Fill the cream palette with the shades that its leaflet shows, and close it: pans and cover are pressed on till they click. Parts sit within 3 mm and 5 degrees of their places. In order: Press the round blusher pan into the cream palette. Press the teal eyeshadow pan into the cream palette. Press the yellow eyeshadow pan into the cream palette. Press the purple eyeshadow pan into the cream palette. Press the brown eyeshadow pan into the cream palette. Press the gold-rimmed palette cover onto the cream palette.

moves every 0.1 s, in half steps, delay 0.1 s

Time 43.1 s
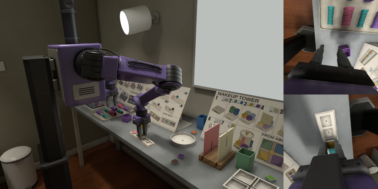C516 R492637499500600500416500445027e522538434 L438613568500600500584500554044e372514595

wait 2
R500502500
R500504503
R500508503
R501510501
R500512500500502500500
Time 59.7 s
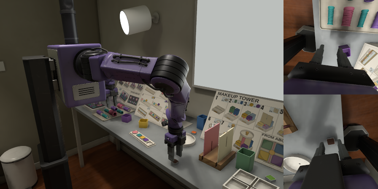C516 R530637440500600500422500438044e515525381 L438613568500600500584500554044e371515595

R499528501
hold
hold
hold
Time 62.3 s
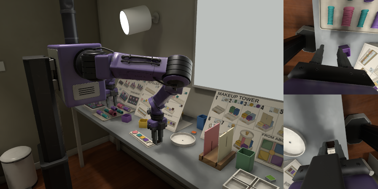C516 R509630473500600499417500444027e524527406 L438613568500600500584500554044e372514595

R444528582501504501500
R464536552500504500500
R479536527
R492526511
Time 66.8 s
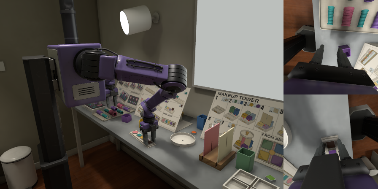C516 R502640484500600500416500445044e524536420 L438613568500600500584500554044e372514595

R504432496500502500532
R514396488500508500500
R522378477500514500500
R536374462500524500500
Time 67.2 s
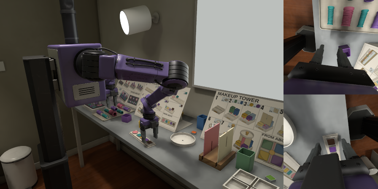C516 R503631483500600500415500447076e525529415 L438613568500600500584500554044e372514595

R546374452499532501500
R555380442499540501500
R560384438499542501500
R564388434499542501500e464462390
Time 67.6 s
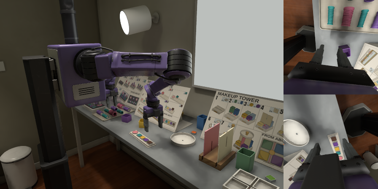C516 R509614477500600500409500459076e524520404 L438613568500600500584500554044e372514595

R566390431500542500500
R569392428499540501500
R572396428500540500500
R573398426499542501500
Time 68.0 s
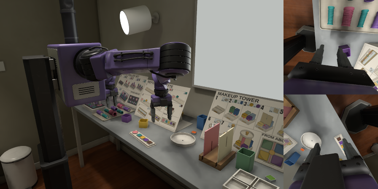C516 R520595466500600501402500482076e516514384 L438613568500600500584500554044e372514595

R575400425497546500500
R576402423497548500500
R576406423497546500500
R571414429499542501500
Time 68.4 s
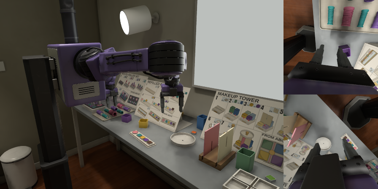C516 R530582456500600500400500502076e510513375 L438613568500600500584500554044e372514595

R562426435499536501500
R548444449500528500500
R535460464500520500500
R521476478
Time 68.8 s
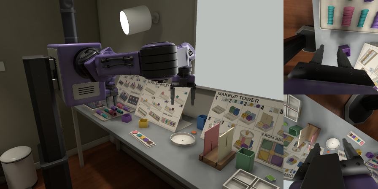C516 R540569445500600501403500524076e505514368 L438613568500600500584500554044e372514595

hold
hold
hold
R500500500
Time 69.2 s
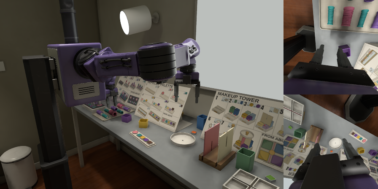C516 R542567443500600501404500527076e504514368 L438613568500600500584500554044e372514595

hold
hold
B502500505
B505500514
B509500526
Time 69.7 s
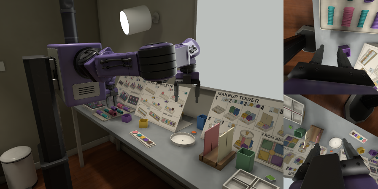C516 R543567445500600501403500526076e506514370 L437613568500600500583500555044e371514595

R501500504 B513500536
L500502503500498500500 B517501546
R501500504 B520501555
R501500504 Le490510498 B523501562
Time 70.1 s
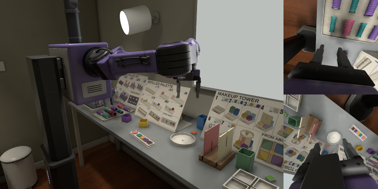C516 R549567463500600501401500516076e517514381 L430613574500600500577500564044e364514594

L498500501 B525502568
R500500503 B528502575
B530502580
B531502582
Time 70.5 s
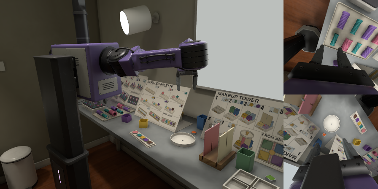C516 R554567503500600500400500493076e544514420 L414613584500600500560500580044e342515587

R499500503 L498500501 B531503585
B531503586
B531503584
B531502580
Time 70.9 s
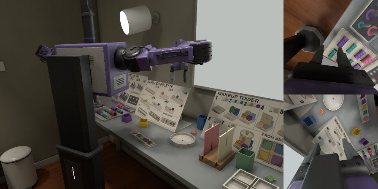C516 R551567541499600500404499472076e558514452 L396613590500600500542500591044e328515579

B529502577
B527502574
B525502569
B523502560
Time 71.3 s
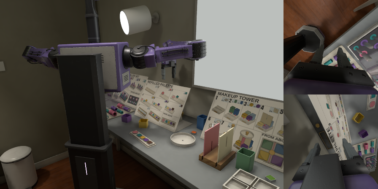C516 R538567582499600500414499450076e566514503 L376613592500600500519500598044e310515562

B520501552
R502500498 L500500500 B516501543
L502500500 B512501533
B508501524
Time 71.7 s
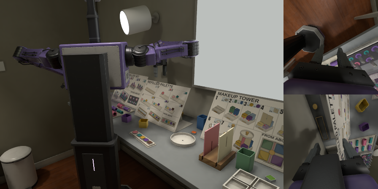C516 R527567602500600500421500439076e565514527 L365613592500600500506500600044e304515553

R503498494 B505501513
L502498498
hold
hold
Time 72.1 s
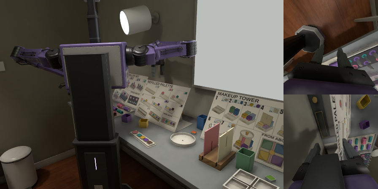C516 R525567605500600500422500437076e565514531 L364613591500600500504500600044e303515552

hold
R500500500
hold
hold
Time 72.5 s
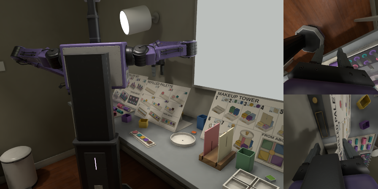C516 R525567605499600500422500437076e565514531 L364613591500600500504500600044e303515552

L500500500
hold
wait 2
R520510527500500500496
R538524554
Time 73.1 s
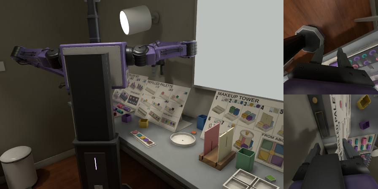C516 R525567605499600500422500437076e565514531 L364613591500600500504500600044e303515552

R547558566500500498500
R540594559
R526624540503500496500
R515640524
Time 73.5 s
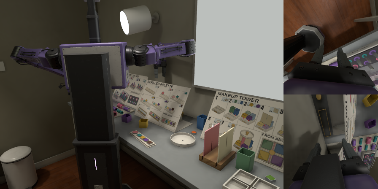C516 R532576614500600500422500437072e563514537 L364613591500600500504500600044e303515552

R508646511
R505646507
R501634504502500498500
R501622504
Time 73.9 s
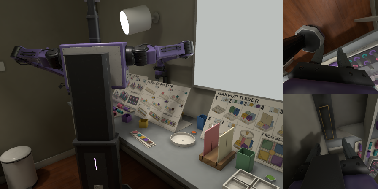C516 R533597616501600500422501437072e562517543 L364613591500600500504500600044e303515552

R502608502
R502600502
R502594500
R502594500
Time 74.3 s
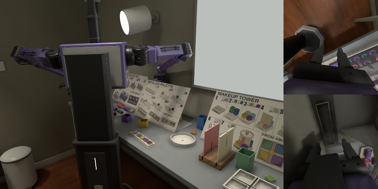C516 R533614617502600500422502437072e560521548 L364613591500600500504500600044e303515552

R502592500
R502590502502500500500
R502574502
R502558500e490530515
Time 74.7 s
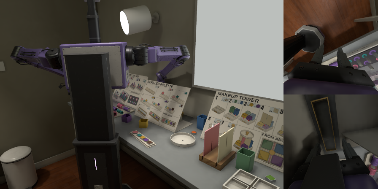C516 R534628617502600501422502437072e557525553 L364613591500600500504500600044e303515552

R500534500
R500518498
hold
hold
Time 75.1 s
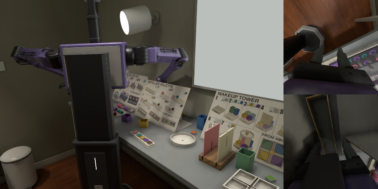C516 R534634617502600501422502437072e557528554 L364613591500600500504500600044e303515552

hold
hold
R500500500
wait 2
R503510507
R505522509
R504532511
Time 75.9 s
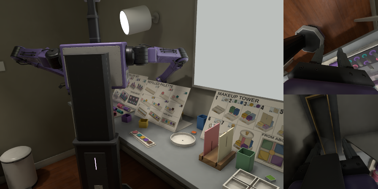C516 R534634617502600501422502437072e556528555 L364613591500600500504500600044e303515552

R503534507
R501532504
R502526502
R500518500
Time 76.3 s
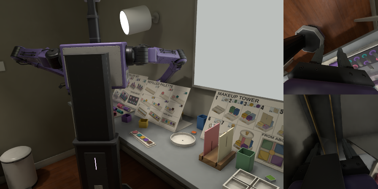C516 R534640619502600501422502437072e554531557 L364613591500600500504500600044e303515552

hold
hold
hold
R500500500500500500460
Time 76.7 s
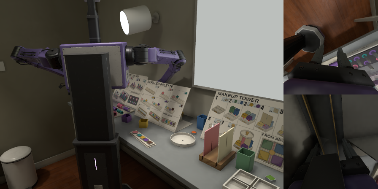C516 R535641619502600501422502437072e554531558 L364613591500600500504500600044e303515552

R500500500500500500460
R500500500500500500460
R500500500500500500490
R500500500500500500490
R500500500500500500490
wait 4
R498474498
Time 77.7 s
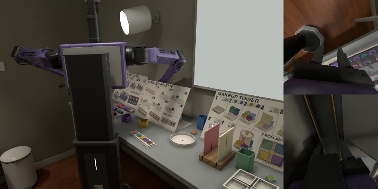C516 R535641619502600501422502437056e554531558 L364613591500600500504500600044e303515553

R496444497
R495414495
R495394493
R493376493498500502500
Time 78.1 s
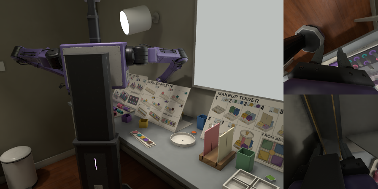C516 R534633618502600502422503437056e556528555 L364613591500600500504500600044e303515553

R493360493
R491350493495500503500
R491346493
R493344495
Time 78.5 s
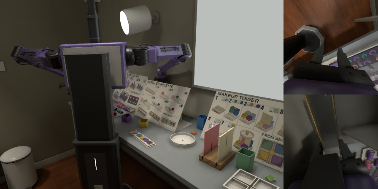C516 R533610617501600501422501437056e561519546 L364613591500600500504500600044e303515553

R493344495498500502500
R494342497
R495342495
R491344495
